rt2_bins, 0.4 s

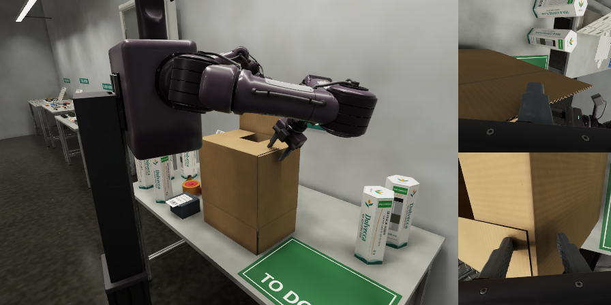R 461 8 411, -13 57 -81, 19 -79 -59, 56. L 588 185 532, 21 -61 -77, 18 -75 64, 0. Base. Camera -127 -744 725, 44 84 -32, 88 -47 -3

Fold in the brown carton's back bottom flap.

0 128 128 128 128 128 128 127 128 129 127 128 128 128 255 128 128 128
